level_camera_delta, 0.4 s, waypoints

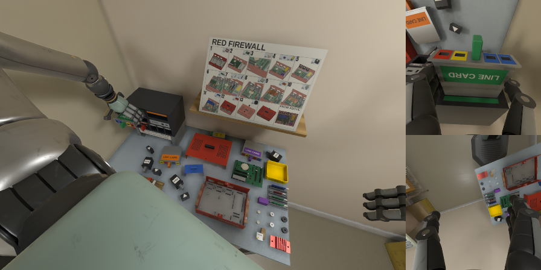R 410 325 44, 0 100 0, -83 0 56, 126, tips 0 -75 145, 23 74 147, 0 74 147, -23 74 147. L -395 543 588, 9 96 25, -95 0 31, 113, tips 0 65 146, 23 -65 147, 0 -65 147, -23 -65 147. Base. Camera 1654, 0 76 64, 100 0 0

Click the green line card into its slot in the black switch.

R500500500 L505500515501500500485t500464501i500521503m500521503r500521503 B500500500
